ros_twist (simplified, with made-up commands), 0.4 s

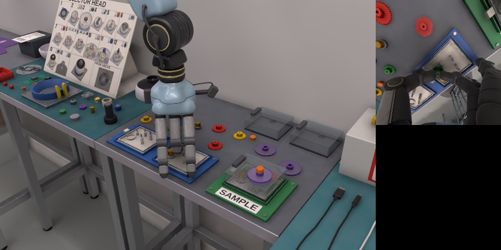R 398 -400 831, -5 -1 -100, -95 -32 5, 7, tips 0 -17 158, 30 95 176, 0 13 160, -30 95 177. Camera -315 -661 1348, 81 26 -52, 28 -96 -5

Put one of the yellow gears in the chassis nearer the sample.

twist: {linear: {x: 0.000, y: 0.000, z: 0.030}, angular: {x: 0.00, y: 0.00, z: 0.00}}
gripper: {position: 0.015}
thumb: {thumb_x: 0.000, thumb_y: -0.007, thumb_z: 0.000}
index: {index_x: 0.000, index_y: 0.046, index_z: -0.026}
middle: {middle_x: 0.000, middle_y: 0.012, middle_z: 0.000}
ring: {ring_x: 0.000, ring_y: 0.058, ring_z: -0.037}
